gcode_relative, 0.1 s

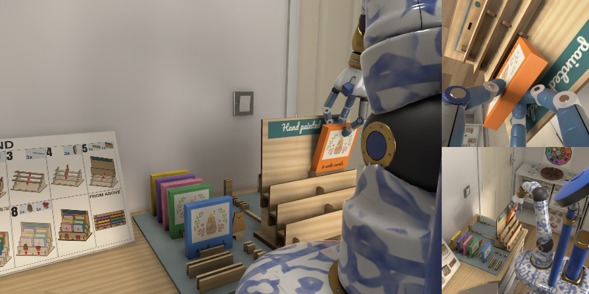R 416 -295 282, 33 0 -94, 94 0 33, 13, tips 0 -21 147, 5 9 141, -6 9 141. Base. Camera -114 326 382, 86 -47 -19, -48 -88 -1

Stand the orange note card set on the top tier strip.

G91 G1 X1.3 Y0.2 Z-2.0 A0.1 B-0.3 C0.0 S0.0
